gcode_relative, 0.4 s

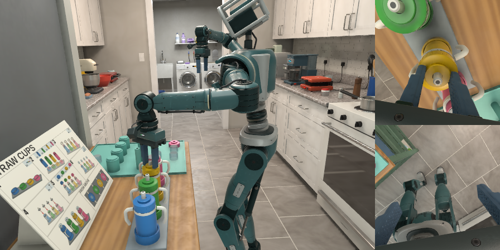R 315 -158 370, 0 0 -100, 0 -100 0, 110. L 230 605 142, 1 1 -100, 97 -25 0, 34. Base. Camera -205 1281 522, 38 -87 -30, -92 -39 -3

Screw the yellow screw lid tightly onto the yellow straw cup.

T2 G91 G1 X1.2 Y-0.3 Z-0.6 A0.1 B0.2 C-46.1 S18.9
